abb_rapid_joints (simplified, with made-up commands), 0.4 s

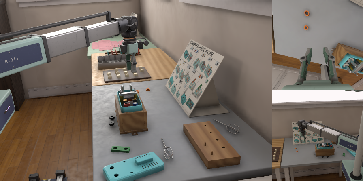R joints -43 93 173 172 0 -93 21, 642 543 166, 0 -1 -100, 37 -93 1, 37. Torso joints 686. Base. Camera 493 -791 562, 12 93 -36, 99 -14 -5
MoveAbsJ [-42.6,92.7,173.0,171.9,-0.3,-92.9,20.8], v10, fine, tool0;
g_MoveTo 36.9;
Set_torso [685.8];
Set_base [0.0,0.0,0.0];

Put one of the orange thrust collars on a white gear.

MoveAbsJ [-44.8,86.4,205.5,204.4,-0.1,-86.5,11.5], v400, fine, tool0;
